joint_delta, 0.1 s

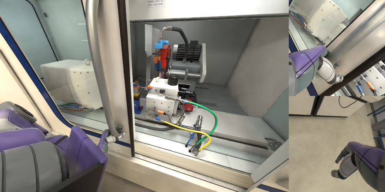R joints -26 11 12 85 -5 -51 33, 59 -371 640, -48 4 -88, 68 -62 -39, 13, tips 14 27 125, 15 67 125, 6 44 74, -10 40 66. L joints 157 98 136 130 -62 -87 -145, 278 368 1017, 95 -25 -17, -26 -97 -1, 28, tips 15 -24 125, 21 -67 125, 4 -68 125, -12 -72 122. Torso joints 540. Base. Head 37 31. Camera 73 56 1458, 68 52 -52, 60 -80 0

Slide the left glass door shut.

R501501500498502501499500t500501500i500500500m500500500r500500500 L504515499500496508487499i500501499m500500500r499503500 B500500500
